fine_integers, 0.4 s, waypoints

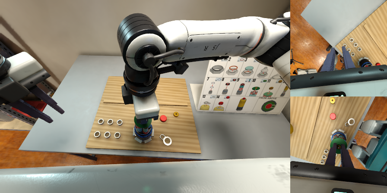R 300 -1 978, 0 0 -100, -99 -16 0, 15. L 299 265 1025, 0 0 -100, 78 -63 0, 25. Base. Head -2 55. Camera 142 -3 1325, 57 -2 -82, -4 -100 0
29984,-66,97751,-23841,20371,15,1522,29949,26461,102489,-28309,-13553,-78,2471,0,0,0,-354,9586

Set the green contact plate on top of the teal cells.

29985,-67,97251,-23839,20372,22,2622,29950,26459,102489,-28309,-13553,-78,2471,-1,1,1,-330,9583
